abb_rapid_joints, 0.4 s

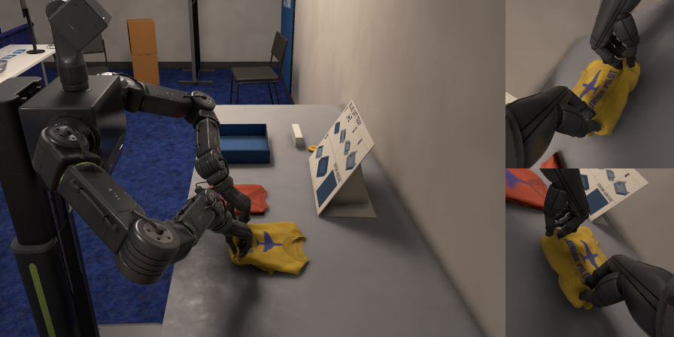R joints 65 47 -97 121 26 -59 67, 446 -96 49, 0 -1 -100, 91 41 0, 1, tips 14 31 105, 18 45 106, 8 45 106, -11 38 102, -23 40 92. L joints 68 34 -100 116 27 -63 72, 448 27 48, 0 0 -100, -90 44 0, 0, tips 15 -32 105, 19 -45 106, 7 -44 106, -10 -38 102, -23 -40 92. Torso joints 745. Base. Camera 441 -1067 808, 4 89 -46, 100 -4 1
T_ROB_R: MoveAbsJ [64.6,47.1,-97.2,120.8,26.5,-59.1,66.9], vmax, fine, tool0;
T_ROB_R: g_MoveTo 0.9;
T_ROB_R: Set_thumb [14.0,31.0,104.9];
T_ROB_R: Set_index [17.8,44.5,106.1];
T_ROB_R: Set_middle [7.6,44.6,105.8];
T_ROB_R: Set_ring [-10.7,37.9,102.1];
T_ROB_R: Set_little [-22.9,39.9,91.8];
T_ROB_L: MoveAbsJ [67.7,34.5,-100.3,115.6,27.1,-62.6,72.3], vmax, fine, tool0;
T_ROB_L: g_MoveTo 0.0;
T_ROB_L: Set_thumb [14.6,-31.6,105.5];
T_ROB_L: Set_index [18.6,-44.6,106.3];
T_ROB_L: Set_middle [7.3,-43.8,105.6];
T_ROB_L: Set_ring [-10.4,-38.4,101.8];
T_ROB_L: Set_little [-22.6,-40.1,92.0];
Set_torso [745.4];
Set_base [0.0,0.0,0.0];

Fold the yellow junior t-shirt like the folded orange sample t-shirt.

T_ROB_R: MoveAbsJ [62.2,47.3,-99.0,121.9,21.9,-59.3,69.7], vmax, fine, tool0;
T_ROB_R: g_MoveTo 0.0;
T_ROB_R: Set_thumb [18.8,70.5,80.2];
T_ROB_R: Set_index [15.5,21.6,93.9];
T_ROB_R: Set_middle [4.0,32.6,99.0];
T_ROB_R: Set_ring [-10.7,38.2,102.3];
T_ROB_R: Set_little [-22.9,40.2,91.7];
T_ROB_L: MoveAbsJ [64.9,34.5,-101.6,116.6,23.0,-63.3,74.5], vmax, fine, tool0;
T_ROB_L: Set_thumb [19.1,-72.4,80.1];
T_ROB_L: Set_index [14.9,-19.9,93.2];
T_ROB_L: Set_middle [3.8,-32.7,99.3];
T_ROB_L: Set_ring [-10.2,-38.7,102.5];
T_ROB_L: Set_little [-22.7,-40.1,92.0];
Set_base [-0.1,0.0,0.0];
